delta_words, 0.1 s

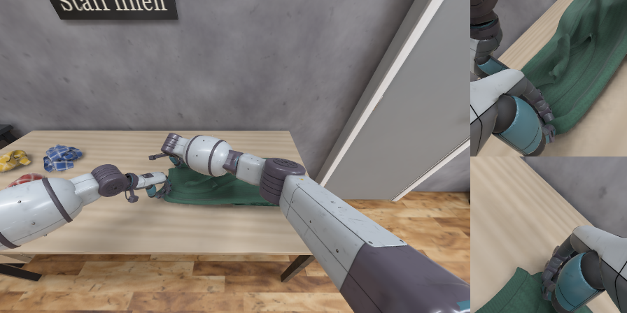R -310 631 603, 0 100 -1, -34 1 94, 0, tips 23 54 147, 30 71 151, 7 73 150. L -337 631 416, 1 100 1, -50 1 -86, 0, tips 22 -54 148, 29 -73 152, 7 -70 150. Base. Head 0 43. Camera 1451, 0 68 73, 100 0 0

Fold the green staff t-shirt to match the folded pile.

R down 4 near 2 tipaway 0t502518492i499483493m500495500 L right 1 down 3 away 1 tipaway 0t503480491i500519494m500504499 B500500500 E500500
